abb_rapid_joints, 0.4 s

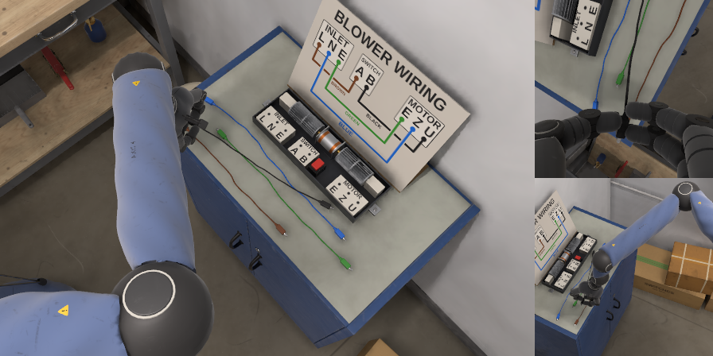R joints 92 45 -110 102 -58 -17 -46, 843 -257 130, 33 5 -94, -93 -17 -33, 3, tips 0 -14 158, 15 11 159, -15 13 160. Torso joints 906. Base. Camera 536 -736 1184, 28 23 -93, 63 -77 0
MoveAbsJ [92.3,44.5,-110.3,102.0,-58.3,-16.9,-45.8], vmax, fine, tool0;
g_MoveTo 3.5;
Set_thumb [0.0,-14.2,158.0];
Set_index [15.2,10.9,159.1];
Set_middle [-15.2,12.6,159.7];
Set_torso [905.7];
Set_base [0.0,0.0,0.0];

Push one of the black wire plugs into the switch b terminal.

MoveAbsJ [94.8,51.6,-111.7,117.2,-56.9,-24.6,-45.9], vmax, fine, tool0;
g_MoveTo 0.0;
Set_thumb [0.0,-6.1,153.0];
Set_index [15.2,4.5,155.6];
Set_middle [-15.2,4.3,155.6];
Set_torso [900.1];
Set_base [-0.1,-0.1,0.0];
